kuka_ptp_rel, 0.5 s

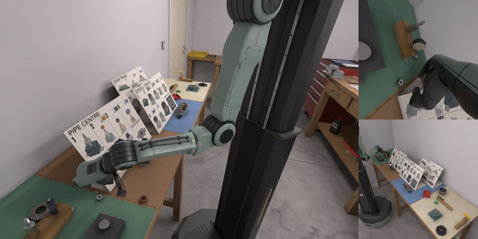R joints 1 2 94 -37 -66 12, 570 -143 81, -14 -49 -86, 95 -30 2, 19, tips 22 29 129, 23 83 131, 8 53 89, -13 48 79. Torso joints 838. Base. Camera 549 441 654, -43 -76 -49, -88 47 3

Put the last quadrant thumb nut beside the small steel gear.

PTP_REL {A1 -0.36, A2 0.91, A3 -8.17, A4 -2.57, A5 5.48, A6 5.40}
GRIP(19.8)
